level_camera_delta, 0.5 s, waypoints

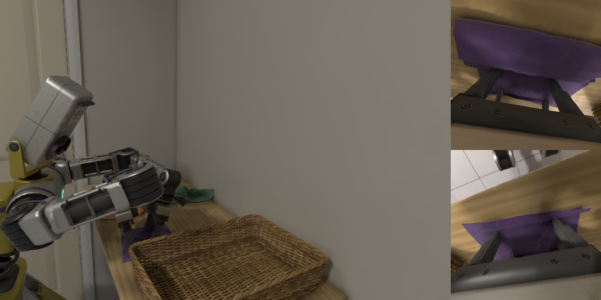R -302 514 928, 17 98 8, -42 0 91, 100. L -243 513 964, -31 94 -15, 42 0 -91, 100. Base. Camera 532, 1 21 98, 100 -4 0

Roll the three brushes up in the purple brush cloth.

R500504500500500500500 L500500500500500500500 B500500500
